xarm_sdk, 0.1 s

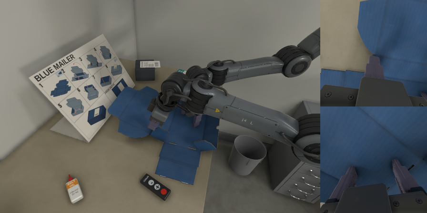R 556 6 15, 0 0 -100, 76 -65 0, 76. L 672 166 80, 36 1 -93, 5 -100 0, 0. Base. Camera 499 599 582, 24 -71 -66, -94 -33 2
right.set_servo_cartesian([555.8, 6.3, 14.8, 180.0, 0.1, 49.1])
right.set_gripper_position(688)
left.set_servo_cartesian([671.6, 166.3, 80.1, 179.9, -20.9, 2.7])
left.set_gripper_position(0)
base.move(0.0, 0.0, 0.0)

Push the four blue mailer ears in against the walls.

right.set_servo_cartesian([554.0, 5.1, 5.9, 179.7, -0.1, 49.1])
left.set_servo_cartesian([651.3, 164.4, 82.2, 180.0, -20.0, 2.6])
left.set_gripper_position(2)
